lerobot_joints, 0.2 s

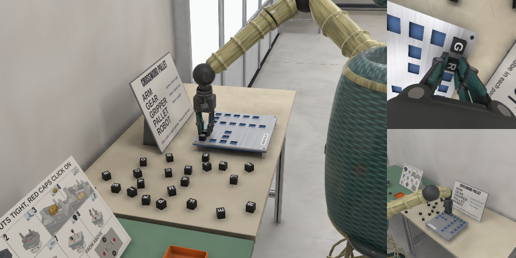R joints 123 35 38 104 -67 -56 -55, 743 -217 67, 0 1 -100, 97 25 0, 24. Torso joints 633. Base. Camera -72 1139 833, 49 -76 -43, -85 -52 -4
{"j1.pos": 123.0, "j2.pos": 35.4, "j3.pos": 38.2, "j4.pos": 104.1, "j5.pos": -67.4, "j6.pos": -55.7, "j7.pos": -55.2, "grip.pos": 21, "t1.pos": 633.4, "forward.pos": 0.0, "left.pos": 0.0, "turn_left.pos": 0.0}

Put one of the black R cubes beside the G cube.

{"j1.pos": 123.0, "j2.pos": 35.4, "j3.pos": 38.1, "j4.pos": 104.1, "j5.pos": -67.4, "j6.pos": -55.6, "j7.pos": -54.9, "grip.pos": 0, "t1.pos": 633.4, "forward.pos": 0.0, "left.pos": 0.0, "turn_left.pos": 0.0}
